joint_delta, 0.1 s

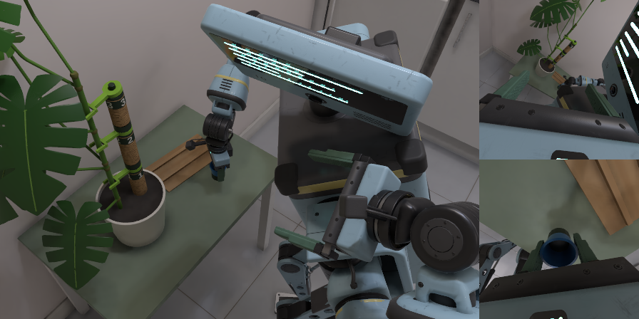R joints 95 55 -118 117 -124 59 53, 349 -269 87, 1 0 -100, 38 -93 0, 55. L joints 90 100 29 135 -35 83 64, 157 256 724, 71 -52 -47, -34 -84 41, 110. Torso joints 433. Base. Camera 224 615 1226, 4 -64 -77, -100 -8 2

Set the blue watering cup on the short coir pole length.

R560522521549563553483495 B500500500
